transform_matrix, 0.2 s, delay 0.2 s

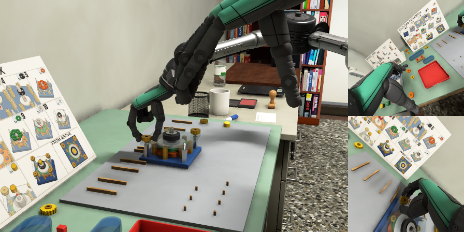R 670 -177 78, -1 -1 -100, 100 2 -1, 23, tips 15 28 124, 24 66 126, 6 66 126, -9 40 66, -22 39 59. L 423 292 307, 0 0 -100, -100 0 0, 96, tips 15 12 123, 21 -106 124, 4 -106 125, -13 -107 122, -28 -104 102. Base. Camera 401 732 408, 21 -94 -28, -98 -22 1
right matrix: -0.021 1.000 -0.010 0.670 1.000 0.021 -0.008 -0.177 -0.008 -0.010 -1.000 0.078; gripper: 0.023; thumb: 0.015 0.028 0.124; index: 0.024 0.066 0.126; middle: 0.006 0.066 0.126; ring: -0.009 0.040 0.066; little: -0.022 0.039 0.059
left matrix: 0.000 -1.000 0.001 0.423 -1.000 0.000 -0.001 0.292 0.001 -0.001 -1.000 0.307; gripper: 0.096; thumb: 0.015 0.012 0.123; index: 0.021 -0.106 0.124; middle: 0.004 -0.106 0.125; ring: -0.013 -0.107 0.122; little: -0.028 -0.104 0.102
base: 0.000 0.000 0.000

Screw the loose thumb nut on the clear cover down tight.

right matrix: 0.221 0.975 -0.003 0.671 0.975 -0.221 -0.003 -0.176 -0.003 -0.002 -1.000 0.077; gripper: 0.004; thumb: 0.018 0.056 0.113; index: 0.022 0.050 0.120; middle: 0.005 0.051 0.119; ring: -0.010 0.040 0.063; little: -0.021 0.039 0.056
left matrix: 0.000 -1.000 0.001 0.423 -1.000 0.000 0.000 0.292 0.000 -0.001 -1.000 0.307
